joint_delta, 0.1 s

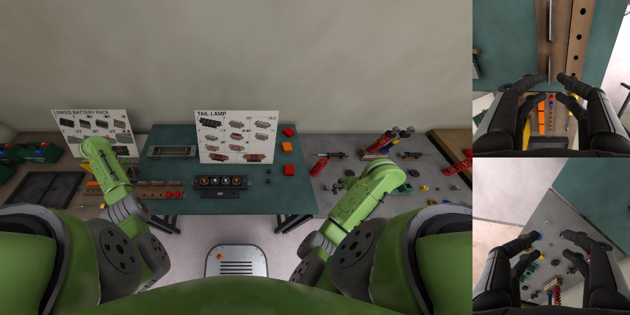R joints 45 -14 39 93 127 139 43, 356 -473 127, 11 -11 -99, 78 63 1, 37, tips 18 -27 147, 18 27 147, -18 27 147, -18 -27 147. L joints 40 7 49 42 41 -121 2, 452 510 87, -1 0 -100, -100 0 1, 16, tips 19 16 147, 18 -16 147, -18 -16 146, -18 16 147. Torso joints 832. Base. Head 0 57. Camera 103 1 816, 54 0 -84, 0 -100 0

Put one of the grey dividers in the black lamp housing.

R500500500500500500501499i500500500m500500500r500500500 L499501495501491509499501t500500500i500500500m500500500r500500500 B500500500 E500499
